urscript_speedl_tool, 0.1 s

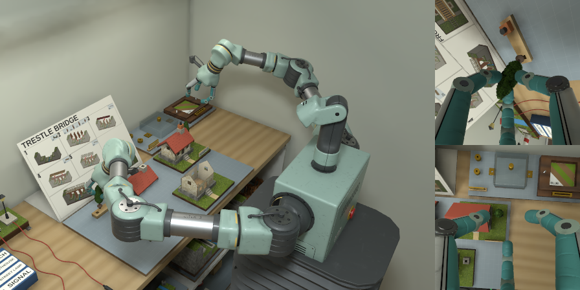R -38 880 1605, -42 88 24, 81 24 53, 58, tips 0 -37 147, 32 18 147, -32 19 147. L -342 1014 1152, -39 88 27, 73 47 -49, 21, tips 0 21 146, 16 -9 146, -15 -8 146. Base. Camera 1134, 3 57 82, 100 -5 0

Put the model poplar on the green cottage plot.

speedl(in_tool([0.000, 0.000, 0.000, 0.00, 0.00, 0.00]), a=5) # right
rq_move(151) # right
set_thumb([0.000, 0.000, 0.000]) # right
set_index([0.000, 0.000, 0.000]) # right
set_middle([0.000, 0.000, 0.000]) # right
speedl(in_tool([0.192, 0.031, -0.132, 0.00, 0.00, 0.00]), a=5) # left
rq_move(243) # left
set_thumb([0.000, 0.000, 0.000]) # left
set_index([0.000, 0.000, 0.000]) # left
set_middle([0.000, 0.000, 0.000]) # left
set_base([0.000, 0.000, 0.00])
